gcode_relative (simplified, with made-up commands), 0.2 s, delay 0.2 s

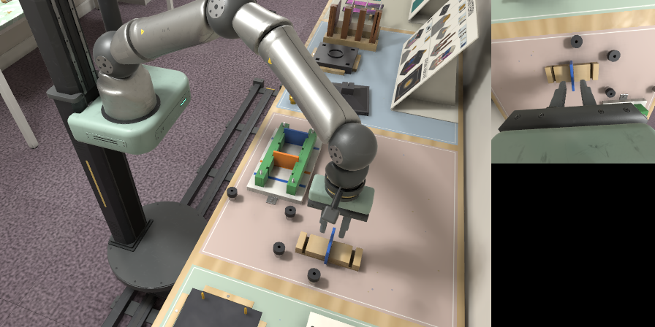R 658 -250 88, -1 0 -100, -100 1 1, 27. Camera 661 -758 754, -25 66 -71, 94 33 -2

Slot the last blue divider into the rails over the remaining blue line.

G91 G1 X-0.7 Y-0.3 Z-0.8 A-0.1 B0.2 C0.0 S27.0
